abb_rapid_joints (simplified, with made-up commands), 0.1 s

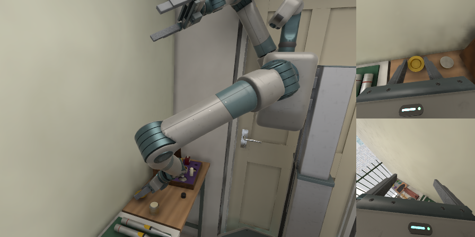R joints 151 -5 -103 101 76 -28 118, 451 354 776, 49 76 -42, 59 -65 -48, 128. L joints 62 43 -121 105 -4 -63 -62, 596 281 32, 71 6 -71, 8 -100 0, 57. Torso joints 795. Camera 83 956 661, 41 -87 -28, -90 -43 3
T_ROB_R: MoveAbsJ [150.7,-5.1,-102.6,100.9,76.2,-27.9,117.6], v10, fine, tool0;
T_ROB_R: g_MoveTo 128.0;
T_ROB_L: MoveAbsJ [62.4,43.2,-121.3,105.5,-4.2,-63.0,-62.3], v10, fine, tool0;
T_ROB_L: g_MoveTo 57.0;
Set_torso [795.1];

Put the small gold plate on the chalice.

T_ROB_R: MoveAbsJ [150.7,-5.0,-102.6,100.9,76.1,-27.9,117.7], v10, fine, tool0;
T_ROB_L: MoveAbsJ [67.1,45.5,-122.6,116.2,-1.9,-68.2,-65.5], v500, fine, tool0;
T_ROB_L: g_MoveTo 47.0;
